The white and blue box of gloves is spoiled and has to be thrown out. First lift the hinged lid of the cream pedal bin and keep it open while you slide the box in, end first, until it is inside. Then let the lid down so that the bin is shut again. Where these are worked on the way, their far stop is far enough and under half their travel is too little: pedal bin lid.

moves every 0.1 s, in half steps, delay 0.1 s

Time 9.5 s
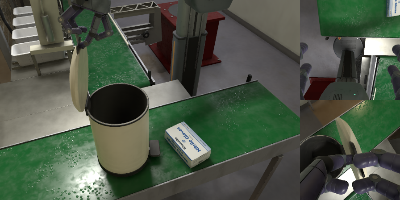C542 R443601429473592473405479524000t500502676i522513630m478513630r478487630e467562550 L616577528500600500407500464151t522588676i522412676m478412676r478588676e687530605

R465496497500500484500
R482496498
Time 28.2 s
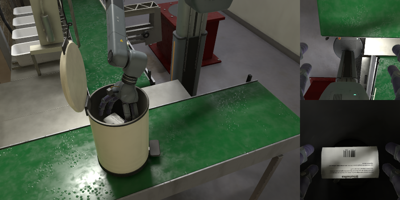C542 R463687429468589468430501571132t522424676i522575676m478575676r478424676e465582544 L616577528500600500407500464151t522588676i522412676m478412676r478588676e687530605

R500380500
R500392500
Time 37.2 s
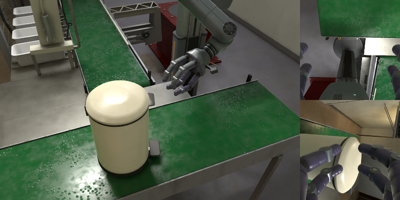C542 R519646433428541445468409474030t522475676i522525676m478525676r478476676e498560526 L616577528500600500407500464151t522588676i522412676m478412676r478588676e687530605

Rt500484500i500516500m500516500r500484500
Rt500479500i500523500m500523500r500476500
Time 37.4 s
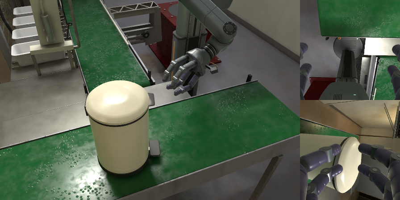C542 R519646434428541445468409474033t522474676i522526676m478526676r478475676e498560526 L616577528500600500407500464151t522588676i522412676m478412676r478588676e687530605

Rt500475500i500527500m500526500r500473500
Rt500474500i500528500m500528500r500472500
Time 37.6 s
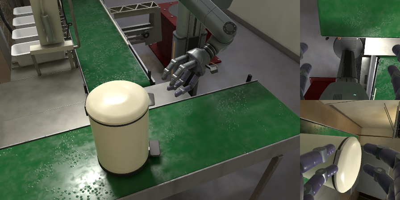C542 R519646434428541445468409474058t522461676i522538676m478538676r478462676e498560526 L616577528500600500407500464151t522588676i522412676m478412676r478588676e687530605

Rt500476500i500528500m500528500r500472500
Rt500473500i500526500m500528500r500472500
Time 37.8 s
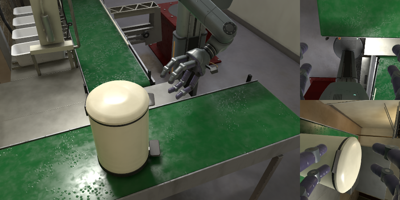C542 R519646433428541445468409474091t522445677i522555676m478555676r478445676e498560526 L616577528500600500407500464151t522588676i522412676m478412676r478588676e687530605

Rt500478500i500520500m500524499r500477499
Ri500513500m500515499r500485499
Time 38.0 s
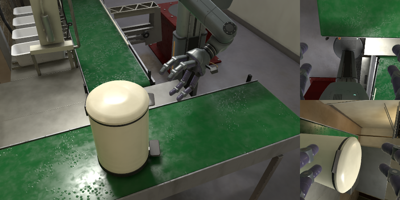C542 R519646434428541445468409474124t522429677i522572677m478572677r478427677e498560525 L616577528500600500407500464151t522588676i522412676m478412676r478588676e687530605

Rt500494499i500508499
Rt500496499
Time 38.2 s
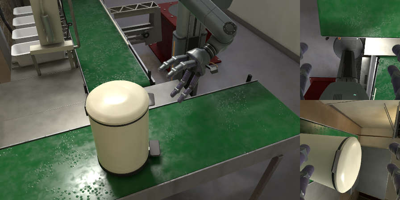C542 R519646434428541445468409474149t522415677i522583677m478586676r478414676e498560525 L616577528500600500407500464151t522588676i522412676m478412676r478588676e687530605

Rt500496499
Rt500499500
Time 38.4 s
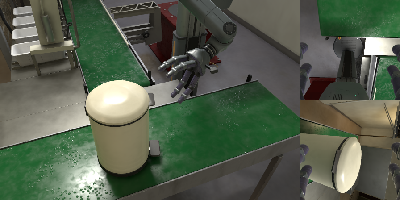C542 R519646434428541445468409474151t522413676i522586676m478588676r478412676e498560525 L616577528500600500407500464151t522588676i522412676m478412676r478588676e687530605

Ri500501500
hold
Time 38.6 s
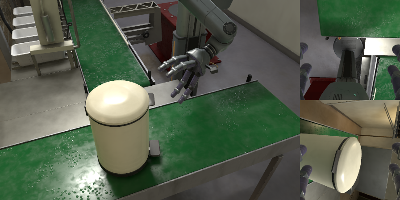C542 R519646434428541445468409474151t522411676i522587676m478588676r478412676e498560525 L616577528500600500407500464151t522588676i522412676m478412676r478588676e687530605

hold
hold
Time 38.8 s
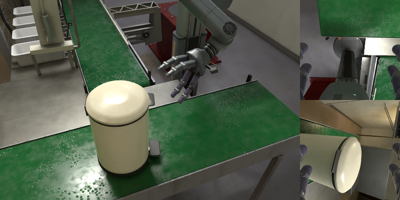C542 R519646434428541445468409474151t522412676i522588676m478588676r478412676e498560525 L616577528500600500407500464151t522588676i522412676m478412676r478588676e687530605

hold
hold
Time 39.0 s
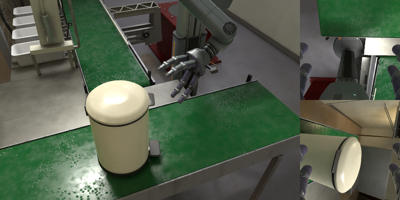C542 R519646434428541445468409474151t522412676i522588676m478588676r478412676e498560526 L616577528500600500407500464151t522588676i522412676m478412676r478588676e687530605

hold
hold
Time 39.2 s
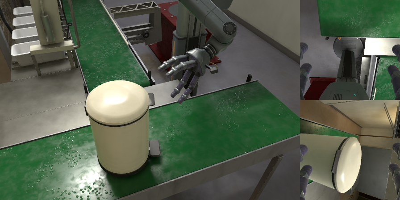C542 R519646434428541445468409474151t522412676i522588676m478588676r478412676e498560526 L616577528500600500407500464151t522588676i522412676m478412676r478588676e687530605

done
